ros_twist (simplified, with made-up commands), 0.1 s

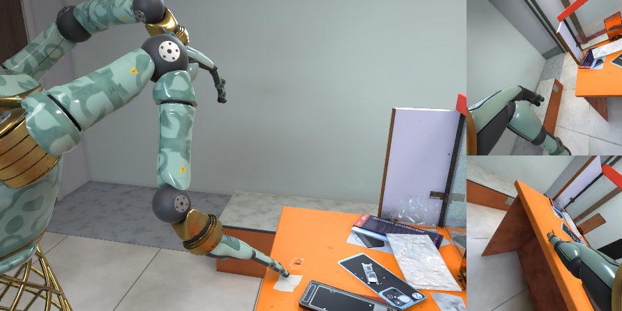R 338 -282 654, 0 0 -100, 94 -34 0, 25, tips 47 87 63, 22 121 81, 3 129 86. L 423 -56 926, 0 0 -100, -100 0 0, 81, tips 13 10 103, 18 -89 104, 3 -89 105. Camera 36 -700 1070, 55 77 -33, 81 -59 -1

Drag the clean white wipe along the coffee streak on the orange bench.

right_twist: {linear: {x: -0.003, y: 0.000, z: -0.004}, angular: {x: 0.00, y: 0.00, z: 0.00}}
right_gripper: {position: 0.025}
right_thumb: {thumb_x: 0.000, thumb_y: 0.000, thumb_z: 0.000}
right_index: {index_x: 0.000, index_y: 0.000, index_z: 0.000}
right_middle: {middle_x: 0.000, middle_y: 0.000, middle_z: 0.000}
left_twist: {linear: {x: 0.000, y: 0.000, z: 0.000}, angular: {x: 0.00, y: 0.00, z: 0.00}}
left_gripper: {position: 0.081}
left_thumb: {thumb_x: 0.000, thumb_y: 0.000, thumb_z: 0.000}
left_index: {index_x: 0.000, index_y: 0.000, index_z: 0.000}
left_middle: {middle_x: 0.000, middle_y: 0.000, middle_z: 0.000}
